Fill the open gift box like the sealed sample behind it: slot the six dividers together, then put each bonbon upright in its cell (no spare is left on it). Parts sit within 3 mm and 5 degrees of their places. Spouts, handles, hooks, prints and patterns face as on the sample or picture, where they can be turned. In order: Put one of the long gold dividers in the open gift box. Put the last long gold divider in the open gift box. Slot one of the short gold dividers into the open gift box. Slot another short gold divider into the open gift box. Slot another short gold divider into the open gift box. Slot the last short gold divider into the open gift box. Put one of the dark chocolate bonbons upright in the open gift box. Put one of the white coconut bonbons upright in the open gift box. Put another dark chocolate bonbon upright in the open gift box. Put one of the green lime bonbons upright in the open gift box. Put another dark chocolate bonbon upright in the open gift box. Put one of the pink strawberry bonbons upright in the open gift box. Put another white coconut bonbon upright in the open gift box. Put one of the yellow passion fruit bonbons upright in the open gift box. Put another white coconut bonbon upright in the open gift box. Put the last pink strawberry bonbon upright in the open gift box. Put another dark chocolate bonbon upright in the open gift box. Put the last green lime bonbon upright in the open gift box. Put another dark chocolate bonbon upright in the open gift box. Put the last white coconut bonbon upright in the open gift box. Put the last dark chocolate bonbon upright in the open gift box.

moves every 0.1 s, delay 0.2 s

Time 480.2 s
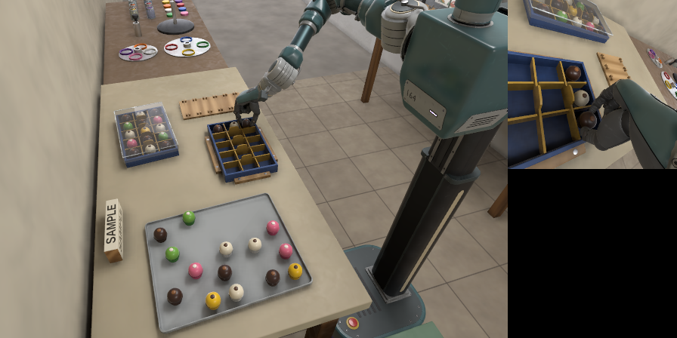C543 R496668490498600501408497540014t515527624i516568625m507544564r490542558l478541552e564579538

Rt500498500
Ri500501500
hold
hold
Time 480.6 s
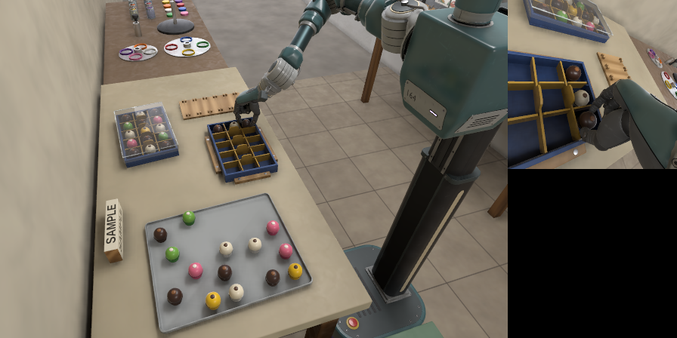C543 R496668490498600501408497540016t515526624i515569625m507544564r490542558l478541552e564579537

R501498499
R501497499
Rt500498500
Rt500499500
Rt500498500m500499504r500500502l500499502
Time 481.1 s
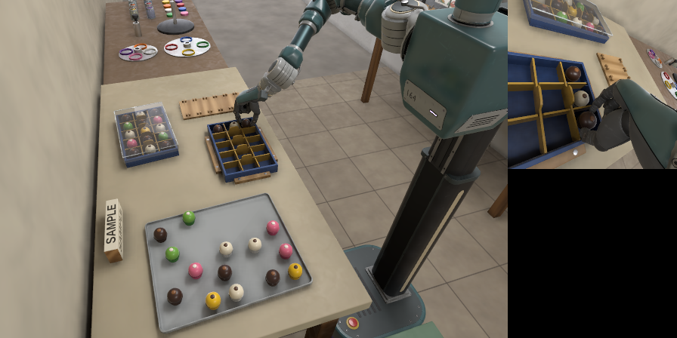C543 R496668490498600501408497540017t515525624i515570625m507544564r490542558l478541552e564579538

Ri500499500m500499505l500498502
Rl501499502
R501495499t500501500m499500506r500499507l501499506
R501486499t500506499i500496499m499500504r500499505l501499504
